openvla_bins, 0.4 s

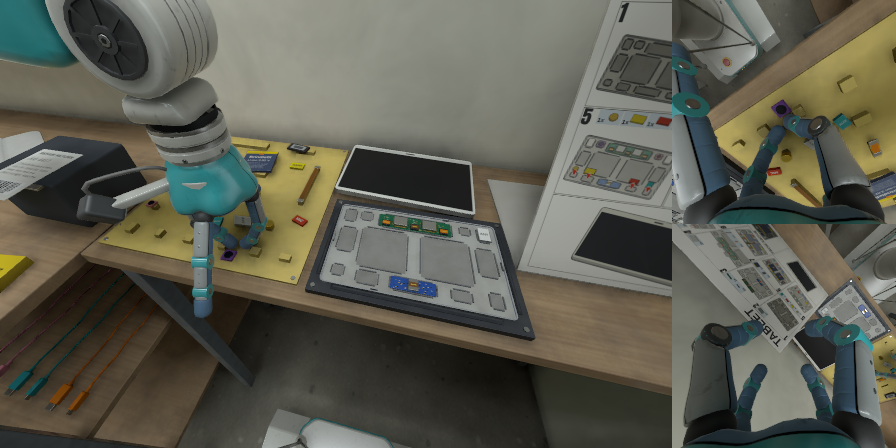R 259 -254 75, 27 64 72, -94 1 35, 60, tips 0 -37 123, 36 0 123, 0 36 123, -36 0 123. L -124 21 319, 0 70 72, -100 -3 3, 3, tips 0 8 123, 96 0 108, 0 -8 123, -94 0 110. Base. Head 13 46. Camera 258, 0 -70 -72

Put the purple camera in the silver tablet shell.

128 128 128 128 128 128 121 128 128 128 128 128 128 128 128 128 128 128 128 126 132 121 128 128 128 8 128 129 128 128 128 128 128 127 128 128 128 128 128 128 128 128 128
